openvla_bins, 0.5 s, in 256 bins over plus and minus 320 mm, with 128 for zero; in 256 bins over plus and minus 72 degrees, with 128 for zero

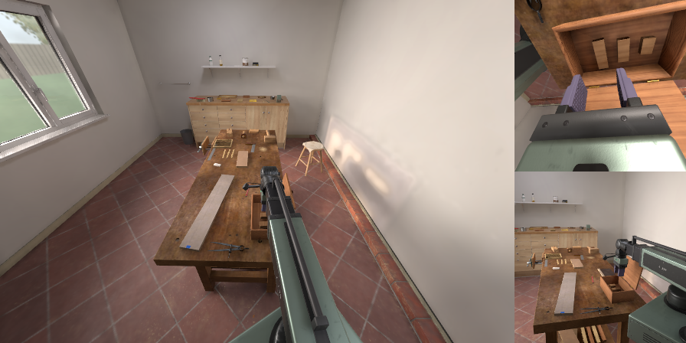R 40 161 837, -6 82 56, -4 -57 82, 49. Base. Camera 778, 0 -82 -57

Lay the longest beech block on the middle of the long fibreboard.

131 128 128 129 130 123 133 128 128 128
